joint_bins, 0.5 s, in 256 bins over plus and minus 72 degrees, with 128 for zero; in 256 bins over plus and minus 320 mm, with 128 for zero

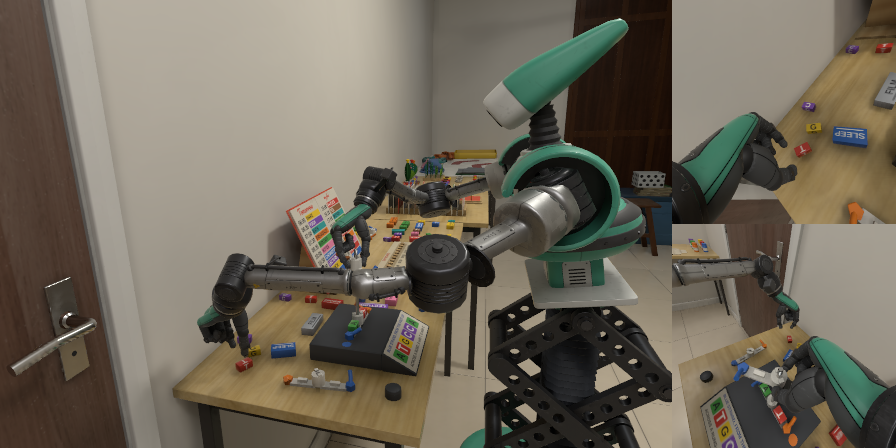R joints 77 9 -65 95 -120 68 -129, 451 201 193, -26 37 -89, 81 59 0, 11, tips 15 28 124, 16 63 125, 7 45 63, -10 43 56, -22 42 51. L joints 73 50 -54 50 97 -65 -36, 641 403 69, -8 -15 -98, -89 45 1, 17, tips 15 -24 124, 15 -70 125, 6 -43 74, -10 -40 66, -21 -39 60. Torso joints 212. Base. Camera 183 1073 519, 32 -91 -25, -95 -32 -4

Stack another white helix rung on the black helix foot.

116 131 118 126 117 114 126 0 128 128 128 128 128 128 128 128 128 128 128 128 128 128 128 128 128 128 128 128 128 128 46 128 128 128 128 128 128 128 128 128 128 128 128 128 128 128 128 128 128 128
